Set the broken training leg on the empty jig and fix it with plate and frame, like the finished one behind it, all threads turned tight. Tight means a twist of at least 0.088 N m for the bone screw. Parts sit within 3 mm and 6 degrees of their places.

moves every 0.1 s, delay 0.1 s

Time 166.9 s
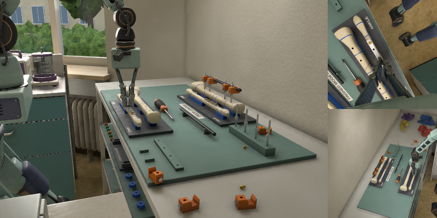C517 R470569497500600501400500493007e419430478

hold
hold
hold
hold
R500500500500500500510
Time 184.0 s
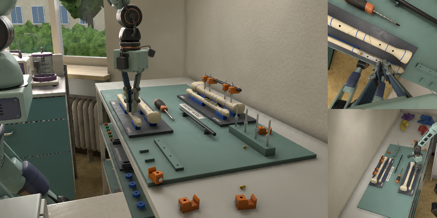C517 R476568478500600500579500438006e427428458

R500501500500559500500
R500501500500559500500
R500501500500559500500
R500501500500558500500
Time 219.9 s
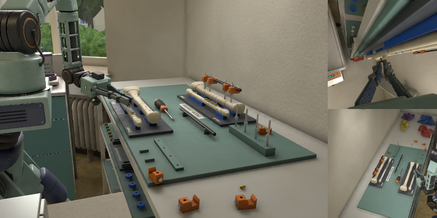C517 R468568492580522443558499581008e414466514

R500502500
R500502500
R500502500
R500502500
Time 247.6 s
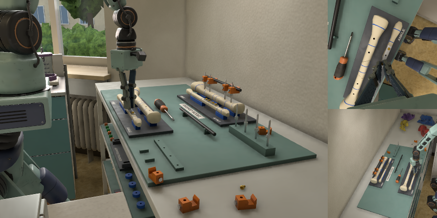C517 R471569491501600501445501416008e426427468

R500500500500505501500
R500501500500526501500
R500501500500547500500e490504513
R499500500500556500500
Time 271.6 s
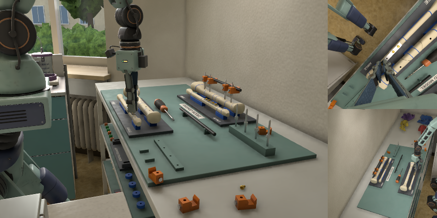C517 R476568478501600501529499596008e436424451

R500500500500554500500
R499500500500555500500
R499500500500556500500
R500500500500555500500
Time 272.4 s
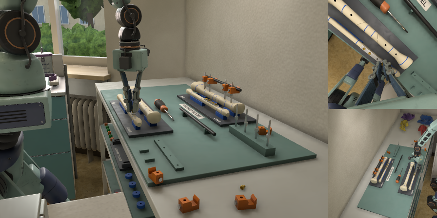C517 R476568478501600500593499464008e431424458

R500501500500556500500
R500500500501554500500
R500500500501556500500
R500500500500555500500e492504514
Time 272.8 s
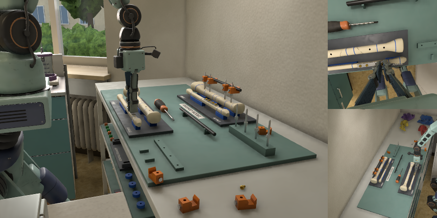C517 R476568478501600500535500406008e429425462

R500500500500555501500
R499500500500556500500
R499500500500556500500
R499501501500555500500
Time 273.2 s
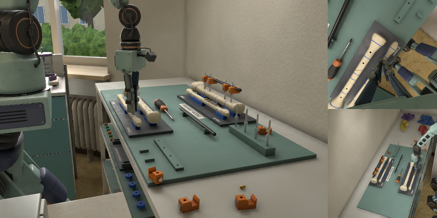C517 R476568478500600500453500412008e426426468

R500500501500555500500e491506518
R500500500500555500500
R500500500500556500500
R500500500500555500500
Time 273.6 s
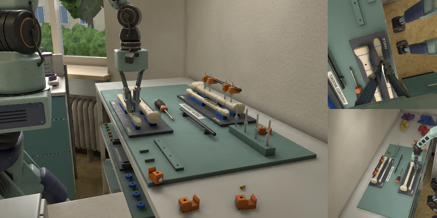C517 R476568478500600501403500476008e422429475

R500501501500556500500e487511522
R500501501500552500500
R500500501500533500500
hold
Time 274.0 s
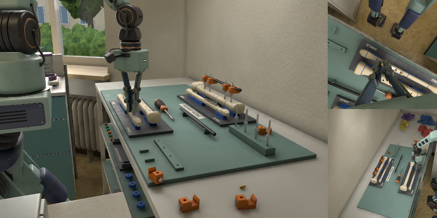C517 R476568478500600501414499551008e417433484

R499500500500501500500
hold
R500500500500499500510
R500500500500500500508
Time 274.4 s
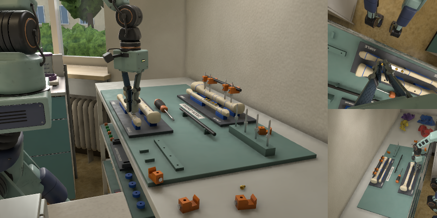C517 R476568478500600501416500554008e417434485

R500500500
hold
hold
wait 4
R500500500500496500500
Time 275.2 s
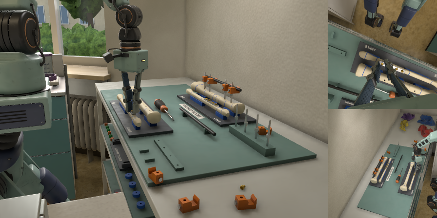C517 R476568478500600501416500555016e417434485

R500500500500475500500
R500500500500453500500
R500500500500443500500
R500500500500442500500
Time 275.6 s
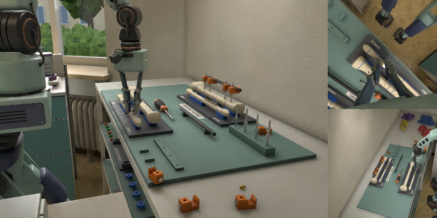C517 R476568478500600501400500510016e419431480

R500499500500441500500e509492483
R500499500500440500500
R500500500500441500500
R500500500500442500500
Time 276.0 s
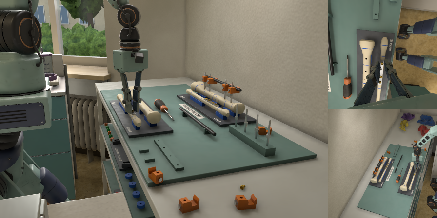C517 R476568478500600500430500428016e424428472

R500500500500442500500
R500500500500441500500
R500500500500441500500
R500500500500442500500
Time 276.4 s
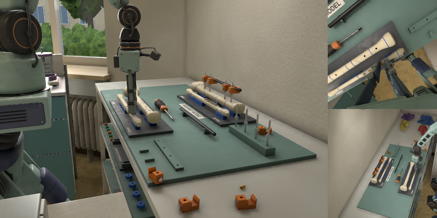C517 R476568478501600500512500401016e428426465

R500500500499442500500
R500500500499440500500e504498492
R500500500500442500500
R500500500500441500500
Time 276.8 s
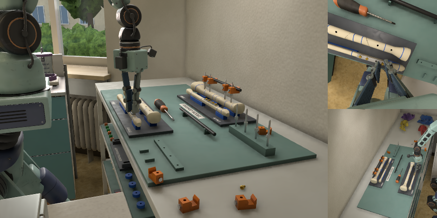C517 R476568478501600500585499448016e430425460

R500500500500442500500
R500500500500441500500
R500500500500442500500
R500500500500442500500
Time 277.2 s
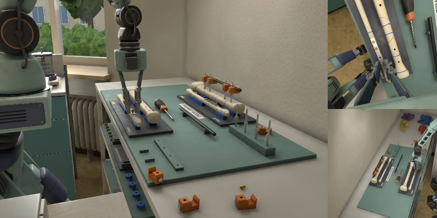C517 R476568478501600501595498533016e433424455

R500500500499441500500
R500499500499445500492e503500494
R500499500500466500500
R500500500501488500500
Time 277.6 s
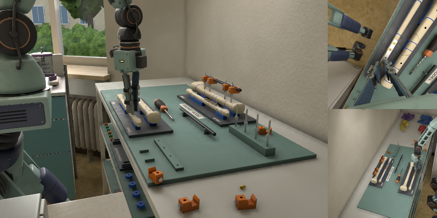C517 R476568478501600501540499591011e435424452

hold
R500500500500505500500
R500500500500526500500
R500501500500547500500
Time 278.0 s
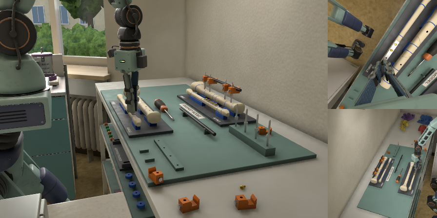C517 R476568478501600501543498590008e435424451

R500501500500557500500
R500501499500559500500
R500501499500559500500
R499501500500559501500e494501513
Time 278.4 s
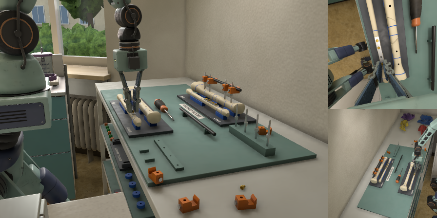C517 R476568478502600501596498528008e433424454

R499501500500560501500
R500501500500558500500
R500500499500559500500
R500500499500560500500
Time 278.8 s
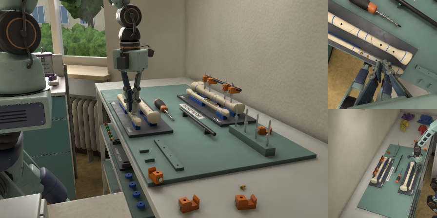C517 R476568478501600500581499442008e431425459

R500501500500559500500
R500501500500559500500e493503515
R499501500500559500500
R499501500500559500500
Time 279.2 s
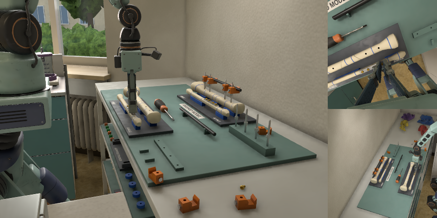C517 R476568478501600500505500400008e428426464

R500501500500558500500
R500500500500558500500
R500500500500560500500e489506519
R500501500500558500500
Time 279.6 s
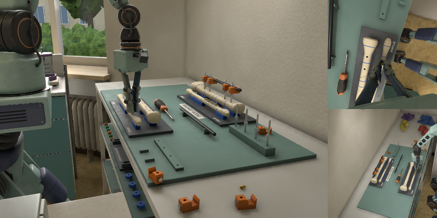C517 R476568478500600500425500434008e425427470

R499501500500558500500
R500500500500558500500
R500500500500559500500
R500501500500559500500e486513525
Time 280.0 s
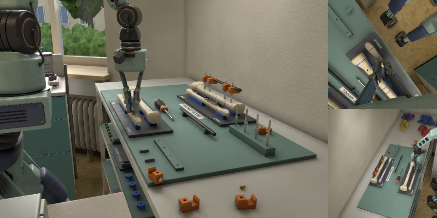C517 R476568478500600501401500516008e420431479

R500501500500559500500
R500501500500559500500
R500501500500559500500
R500501500499554500500
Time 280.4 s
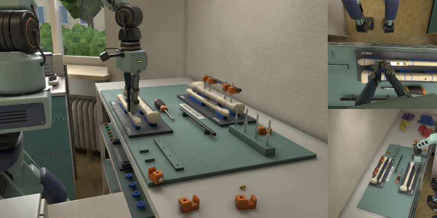C517 R476568478500600502451499587008e414437489

R500501500499534500500
R500501500500512500500
R500501499500502500500
hold
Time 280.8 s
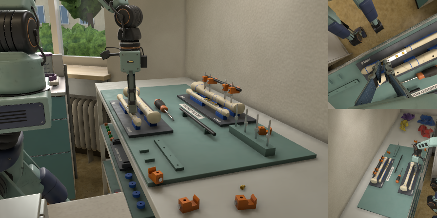C517 R476568478501600501490499600008e411442495

hold
R500501500500499500508
hold
hold
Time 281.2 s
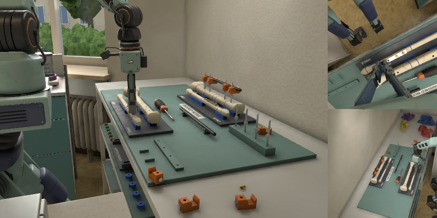C517 R476569478501600501490499600013e411442495

hold
R500500500500496500500
R500500500500475500500
R500499500500453500500
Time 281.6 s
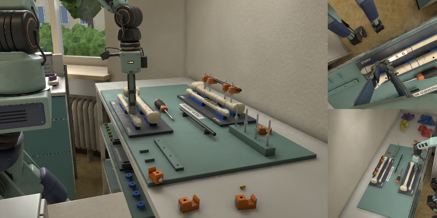C517 R476569478501600501482499598016e411441495

R500499500500444500500
R500500500499441500500e512485479
R500500500499441500500
R500500500500440500500
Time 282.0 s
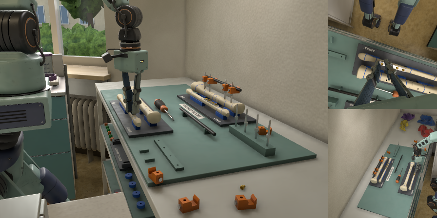C517 R476569478500600500415500552016e416434486

R500500500500441500500
R500500500500441500500e510491481
R500500500500442500500
R500500500500440500500
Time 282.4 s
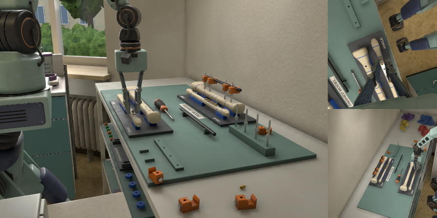C517 R476569478500600500406500466016e422429476

R500499500500442500500
R500499500499441500500
R500500499499441500500
R500500500500441501500
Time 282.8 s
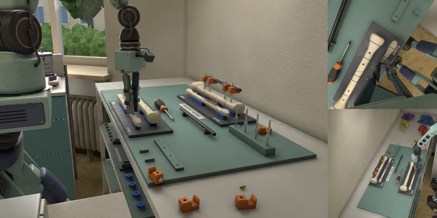C517 R476568478501600500467500406016e426427469

R500500500500441501500
R500500500500440500500e505498490
R499500500500441500500
R499500500500441500500
